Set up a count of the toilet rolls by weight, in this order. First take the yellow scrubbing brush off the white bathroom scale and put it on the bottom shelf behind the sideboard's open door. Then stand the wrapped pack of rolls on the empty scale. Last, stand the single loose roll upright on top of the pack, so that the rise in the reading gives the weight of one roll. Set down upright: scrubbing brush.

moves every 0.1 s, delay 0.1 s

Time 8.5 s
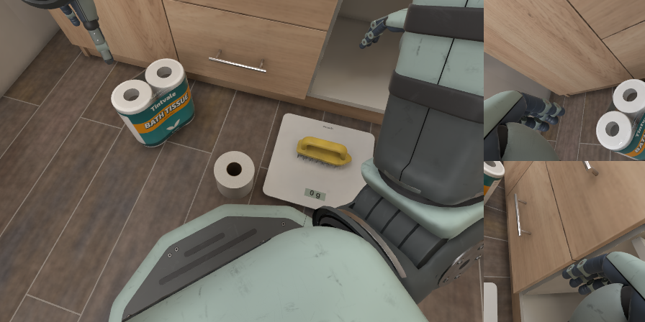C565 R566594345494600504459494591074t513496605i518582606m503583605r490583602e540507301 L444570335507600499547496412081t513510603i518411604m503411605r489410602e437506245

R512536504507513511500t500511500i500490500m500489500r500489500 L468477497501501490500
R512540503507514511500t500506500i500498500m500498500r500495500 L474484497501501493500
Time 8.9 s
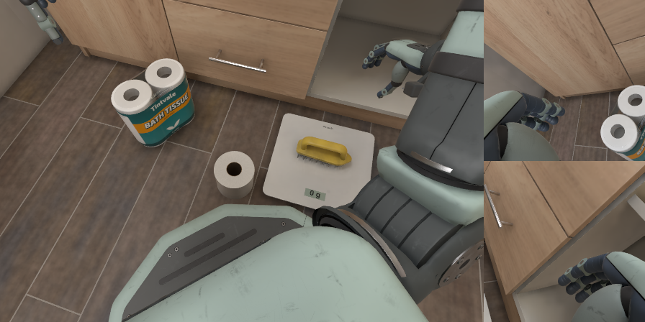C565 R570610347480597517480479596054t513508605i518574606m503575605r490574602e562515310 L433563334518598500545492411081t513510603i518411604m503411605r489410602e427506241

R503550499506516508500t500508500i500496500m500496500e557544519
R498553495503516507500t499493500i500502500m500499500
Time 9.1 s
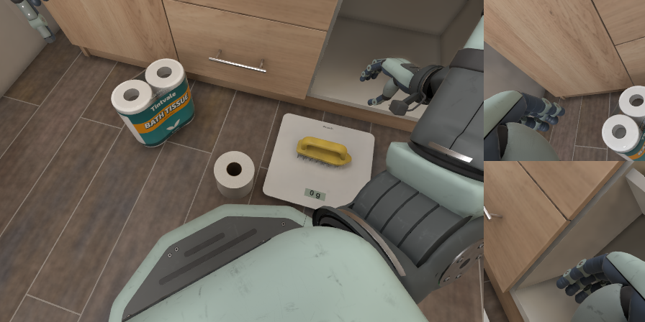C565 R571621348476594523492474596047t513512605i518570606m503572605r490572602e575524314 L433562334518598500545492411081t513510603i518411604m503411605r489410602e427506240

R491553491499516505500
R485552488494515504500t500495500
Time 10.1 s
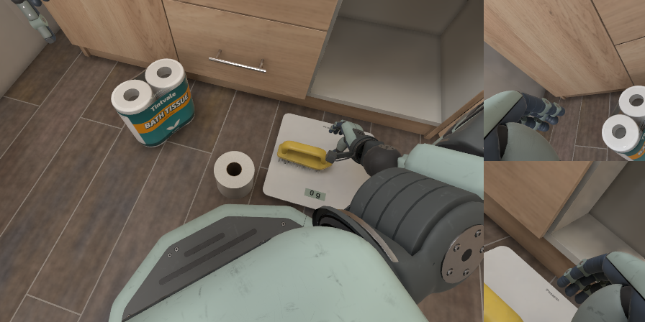C565 R562658339476595521521484596052t513507605i518571606m503572605r490572602e603563311 L433562333518598500545492411081t513510603i518411604m503411605r489410602e427506240

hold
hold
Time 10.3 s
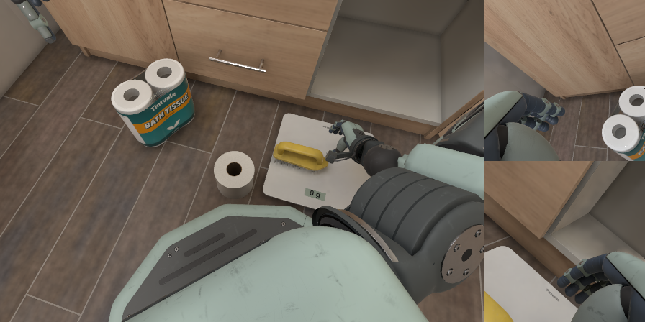C565 R562658339476595521521484596052t513507605i518571606m503572605r490572602e603563311 L433562333518598500545492411081t513510603i518411604m503411605r489410602e427506240

L500499499
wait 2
R498499499 L499499499
R488498497
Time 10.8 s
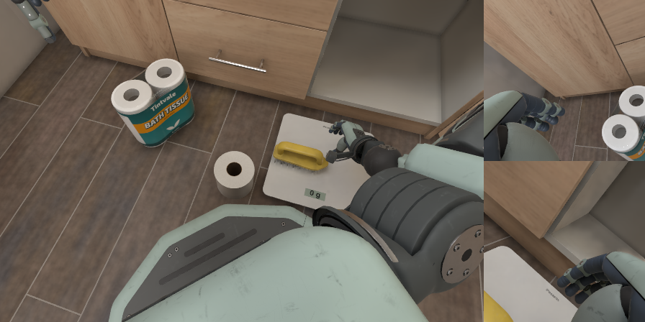C565 R562658339476595521521484596052t513507605i518571606m503572605r490572602e603563311 L433562333518598500545492411081t513510603i518411604m503411605r489410602e427506240

R478498495500500501500
R470499494 L500499499
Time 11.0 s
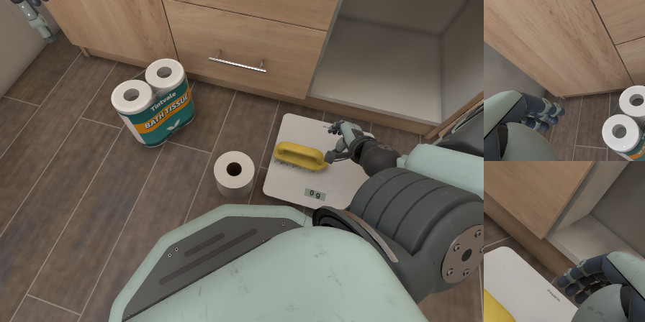C565 R559657338476595521521484596052t513507605i518571606m503572605r490572602e605566309 L433562333518598500545492411081t513510603i518411604m503411605r489410602e427506240

R466499493
R469498494
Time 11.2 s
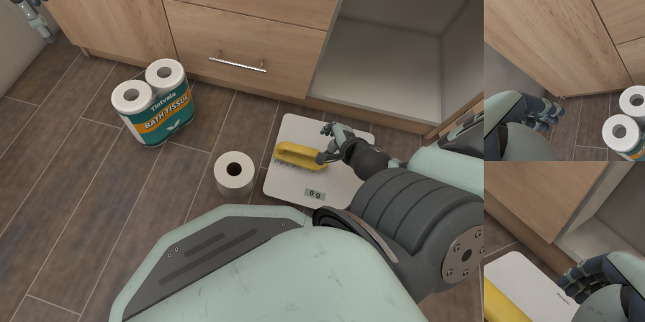C565 R553658337475595521521484596052t513507605i518571606m503572605r490572602e609576302 L433562333518598500545492411081t513510603i518411604m503411605r489410602e427506240

R477498496
R487498498501499500500
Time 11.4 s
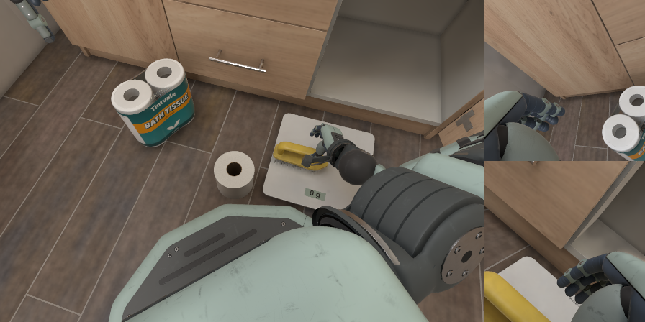C565 R547657336475595521522485596052t513507605i518571606m503572605r490572602e612586295 L433562333518598500545492411081t513510603i518411604m503411605r489410602e427506240

R495499498
hold
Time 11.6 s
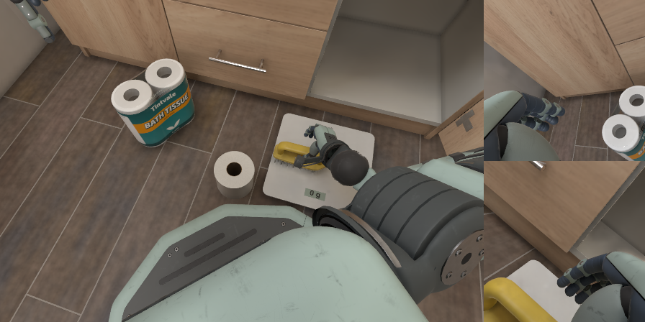C565 R545657336475595521521484597052t513507605i518571606m503572605r490572602e612589293 L433562333518598500545492411081t513510603i518411604m503411605r489410602e427506240

hold
R499507501t500502500i500499500m500498500r500498500
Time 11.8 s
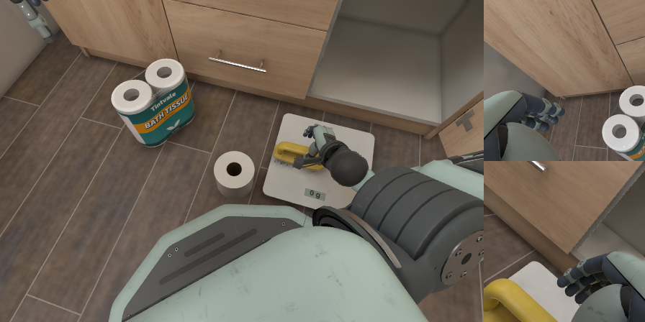C565 R545657335475595521521484597052t513507605i518571606m503572605r490572602e612589293 L433562333518598500545492411081t513510603i518411604m503411605r489410602e427506240

R497515503500501500500t500505500i500496500m500495500r500495500
R496520504
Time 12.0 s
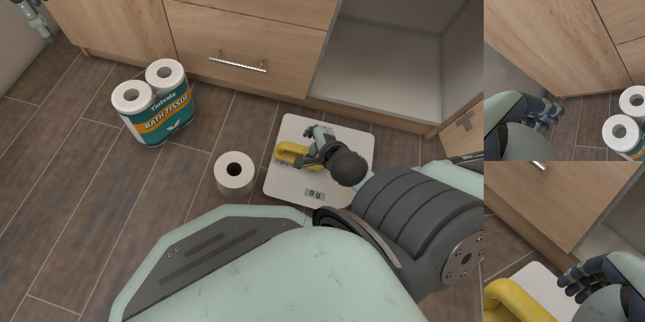C565 R544659336475595521521484597050t513508605i518571606m503571605r490571602e612593290 L433562333518598500545492411081t513510603i518411604m503411605r489410602e427506240

R495520504t500500499i500500499m500499500
R495518504t500508499i500496499m500497499
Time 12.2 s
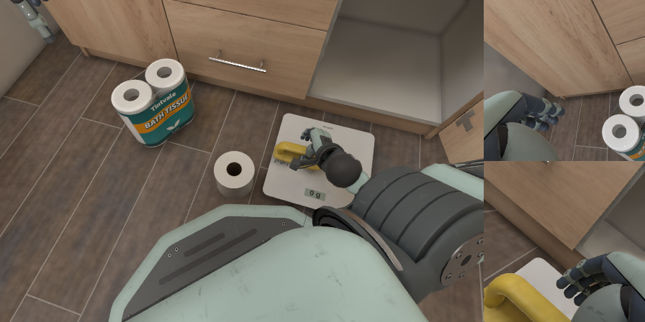C565 R543664337475595521522484596044t513511605i518568606m503568605r490568602e611598288 L433562333518598500545492411081t513510603i518411604m503411605r489410602e427506240

R496514503t500501500i500499500m500499500
R498508501t500506500i500496500m500497500
